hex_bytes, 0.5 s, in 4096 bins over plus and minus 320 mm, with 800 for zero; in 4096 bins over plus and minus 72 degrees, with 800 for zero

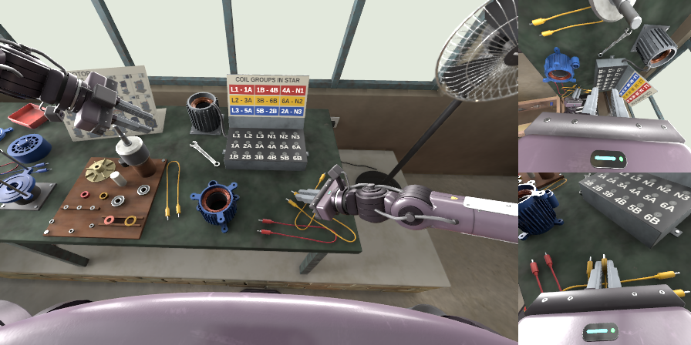R 127 566 315, -62 64 46, 61 2 79, 9. L -269 349 391, 62 74 26, -7 -28 96, 24. Base. Head 2 55. Camera 588, 0 82 58, 100 0 0

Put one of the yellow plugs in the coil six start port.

9CF8026568277ACB8CFF07FF7FF7FF800800800C8F800800800800800
